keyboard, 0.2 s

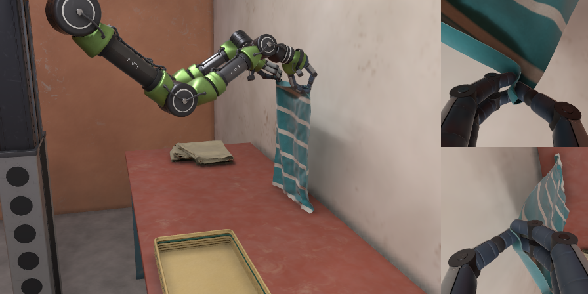R 305 244 1594, 47 80 36, -87 50 3, 0, tips 0 -4 142, 12 5 145, -12 6 145. L 234 244 1871, 83 52 21, -45 41 79, 0, tips 0 5 142, 12 -7 145, -12 -5 144. Base. Camera 1539, 0 28 96, 100 0 0

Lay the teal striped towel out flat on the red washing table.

R> a22 f16 s5 e1 L> a21 f16 s5 k1 q1
